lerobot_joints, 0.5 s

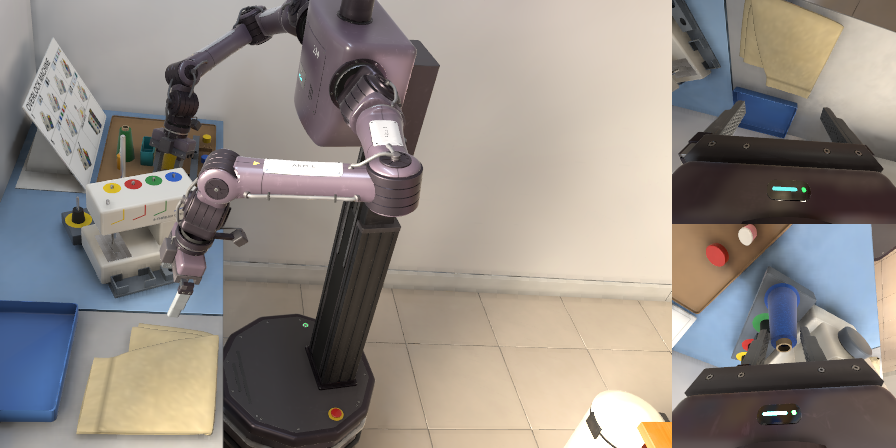R joints 22 59 -50 106 -53 -26 60, 418 -209 131, 22 26 -94, -77 64 0, 46. L joints 118 80 -125 103 -67 3 113, 479 408 320, 24 -10 -97, 1 99 -10, 110. Torso joints 871. Base. Camera 627 1388 1282, -33 -72 -61, -94 28 18
{"right_j1.pos": 21.9, "right_j2.pos": 59.0, "right_j3.pos": -50.2, "right_j4.pos": 106.3, "right_j5.pos": -53.4, "right_j6.pos": -25.9, "right_j7.pos": 60.0, "right_grip.pos": 42, "left_j1.pos": 117.9, "left_j2.pos": 80.1, "left_j3.pos": -124.6, "left_j4.pos": 103.2, "left_j5.pos": -66.8, "left_j6.pos": 3.2, "left_j7.pos": 112.6, "left_grip.pos": 100, "t1.pos": 871.3, "forward.pos": 0.0, "left.pos": 0.0, "turn_left.pos": 0.0}

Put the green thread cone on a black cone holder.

{"right_j1.pos": 22.7, "right_j2.pos": 60.2, "right_j3.pos": -49.1, "right_j4.pos": 108.5, "right_j5.pos": -55.9, "right_j6.pos": -25.5, "right_j7.pos": 62.4, "right_grip.pos": 47, "left_j1.pos": 117.9, "left_j2.pos": 80.1, "left_j3.pos": -124.6, "left_j4.pos": 103.2, "left_j5.pos": -66.8, "left_j6.pos": 3.1, "left_j7.pos": 112.6, "left_grip.pos": 100, "t1.pos": 871.3, "forward.pos": -0.1, "left.pos": 0.0, "turn_left.pos": 0.0}
